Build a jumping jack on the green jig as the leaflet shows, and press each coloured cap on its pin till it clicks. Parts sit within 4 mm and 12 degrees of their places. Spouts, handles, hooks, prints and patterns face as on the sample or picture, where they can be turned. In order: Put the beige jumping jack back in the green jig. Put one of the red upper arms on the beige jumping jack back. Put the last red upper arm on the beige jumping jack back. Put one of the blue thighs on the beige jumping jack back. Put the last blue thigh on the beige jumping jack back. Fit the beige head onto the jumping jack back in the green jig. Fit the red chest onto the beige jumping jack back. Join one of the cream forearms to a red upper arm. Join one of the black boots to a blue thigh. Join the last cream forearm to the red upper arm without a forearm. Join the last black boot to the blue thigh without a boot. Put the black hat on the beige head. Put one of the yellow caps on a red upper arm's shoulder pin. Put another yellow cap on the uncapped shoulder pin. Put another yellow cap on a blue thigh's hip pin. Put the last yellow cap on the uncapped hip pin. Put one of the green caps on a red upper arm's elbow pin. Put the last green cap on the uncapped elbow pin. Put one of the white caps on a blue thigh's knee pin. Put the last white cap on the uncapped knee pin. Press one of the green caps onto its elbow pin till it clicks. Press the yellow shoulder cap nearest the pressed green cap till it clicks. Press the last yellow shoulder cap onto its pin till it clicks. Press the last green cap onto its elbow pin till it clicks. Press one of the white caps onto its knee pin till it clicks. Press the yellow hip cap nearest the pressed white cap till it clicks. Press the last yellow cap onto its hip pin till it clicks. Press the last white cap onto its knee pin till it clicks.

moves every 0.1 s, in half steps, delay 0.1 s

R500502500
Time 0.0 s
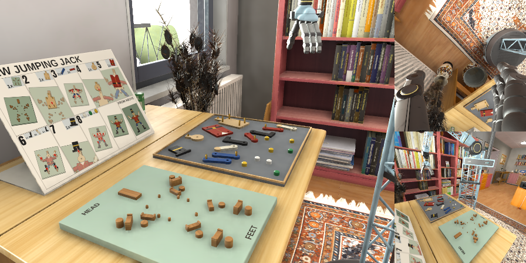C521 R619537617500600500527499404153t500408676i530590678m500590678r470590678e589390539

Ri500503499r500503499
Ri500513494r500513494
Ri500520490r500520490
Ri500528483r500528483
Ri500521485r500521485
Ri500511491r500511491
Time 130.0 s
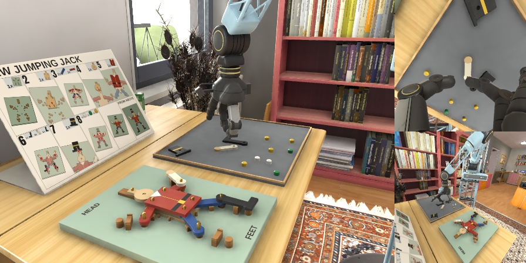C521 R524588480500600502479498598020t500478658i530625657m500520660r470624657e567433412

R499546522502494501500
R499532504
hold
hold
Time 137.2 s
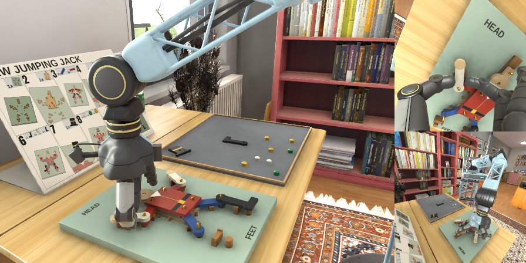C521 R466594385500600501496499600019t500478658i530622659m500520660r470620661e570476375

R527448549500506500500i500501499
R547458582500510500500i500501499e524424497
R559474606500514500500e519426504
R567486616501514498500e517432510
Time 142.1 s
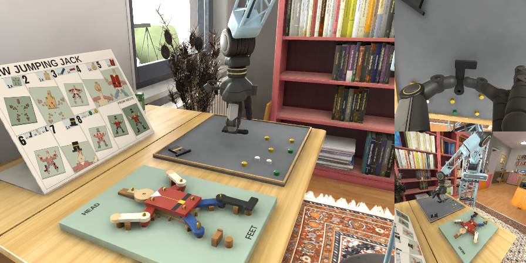C521 R530588489501600503523497597013t500480658i530619662m500516660r470617663e563440415

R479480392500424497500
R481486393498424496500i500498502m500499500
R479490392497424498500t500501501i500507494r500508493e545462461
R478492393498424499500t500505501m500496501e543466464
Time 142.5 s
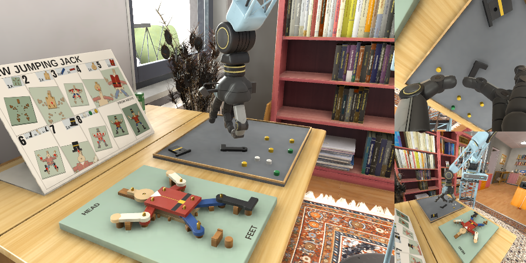C521 R526584467501600502469498595011t500481657i530619662m500514659r470617663e571431405

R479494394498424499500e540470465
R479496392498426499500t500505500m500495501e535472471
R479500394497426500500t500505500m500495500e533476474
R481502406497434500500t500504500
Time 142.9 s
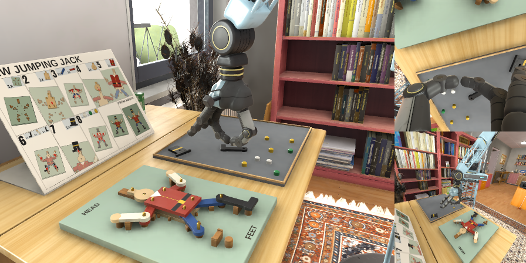C521 R521582445501600502425499566001t500486658i530619662m500510661r470625657e578427398

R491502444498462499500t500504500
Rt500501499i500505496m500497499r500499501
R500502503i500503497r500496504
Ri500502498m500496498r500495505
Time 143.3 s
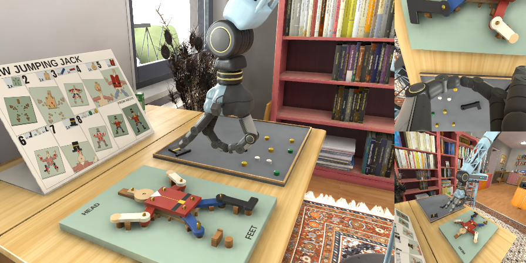C521 R519582435501600502411500546000t500488659i530620661m500508661r470624657e581426395

Rt500501499i500500499r500494505
R502502511500508500500t500500499i500504496m500499499r500496503
R507504532502522501500t500497499i500505496m500504499r500501499
R511504560502542501500t500493500i500509492m500510499r500506495
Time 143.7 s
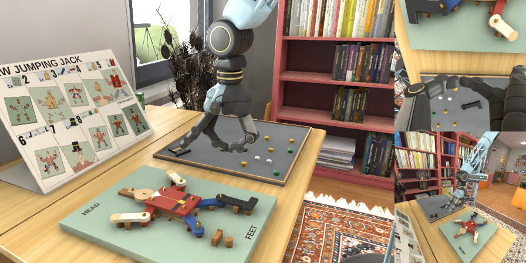C521 R520582437501600502413500549000t500487658i530617664m500508660r470618662e580425395

R516504588502560501500t500492501m500511500r500506495
R518504606502574501500t500494500i500505496e483508520
R520508610502580501500i500504496e479514519
R520512610503580502500i500503497e475518524
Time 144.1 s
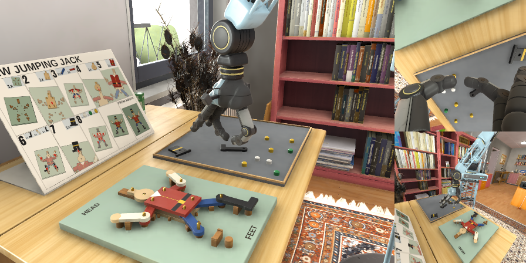C521 R523583455501600503443499582015t500480658i530623658m500518660r470624658e577427399

R520516610503578502500t500499500i500501499e472520529
R519526604503572502500e468528531
R516540588502560504500e465534532
R511550560502542504500
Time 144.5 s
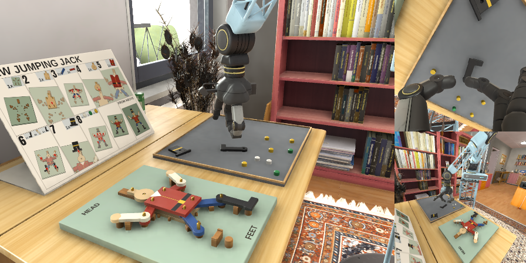C521 R527587476501600504493496600017t500479658i530625657m500519660r470624657e570434406

R505550531502522501500
R501538508
R500520500
hold
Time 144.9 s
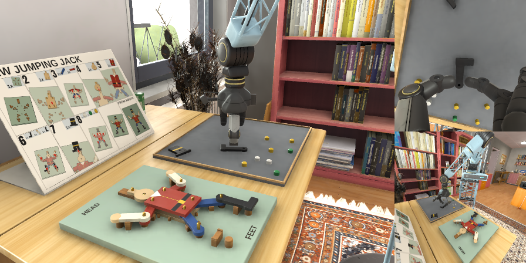C521 R528595482501600504508496600017t500479658i530625657m500519660r470624657e563442410

hold
hold
R499514502
R499528502500502500500
R499534502
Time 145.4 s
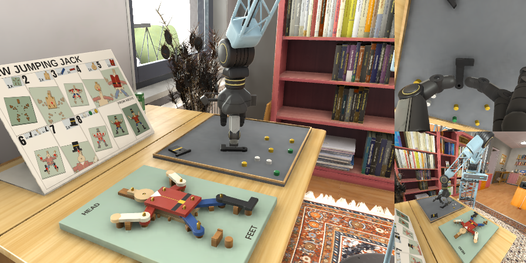C521 R528596482501600504507496600017t500479658i530625657m500519660r470624657e563442411

R500528500
R502516501
hold
hold
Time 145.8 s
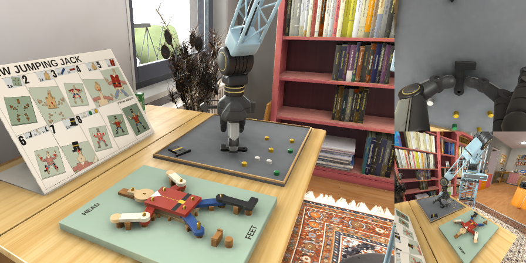C521 R528601482501600504508496600017t500479658i530625657m500519660r470624657e561446412

hold
Rt500504500m500496500
Rt500505500m500495500
Rt500505500m500495500
Rt500499500m500499500
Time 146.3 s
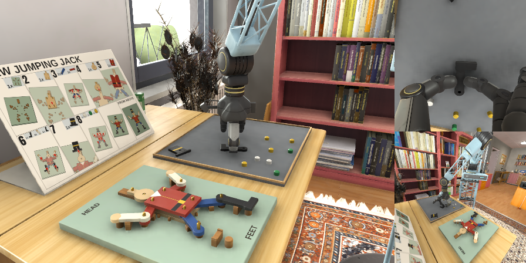C521 R528601482501600504508496600012t500482658i530625657m500517661r470624657e561446412

Rt500500499i500497502m500497498r500498502
Ri500495504r500496503
Rt500501499i500494505m500497498
Rt500502499i500495504r500497503
R500496500i500495504r500495504
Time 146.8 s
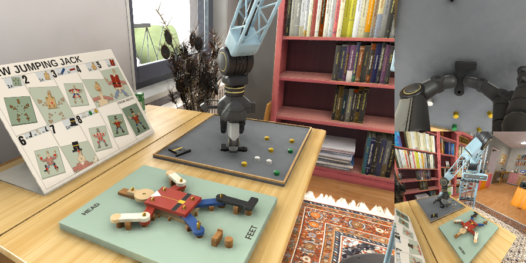C521 R528601482501600504508496600012t500481658i530620660m500516660r470621660e561446412

R500484500
R498462499e522466483
R500438497500498500500e533450477
R498430486500490500500e541442473
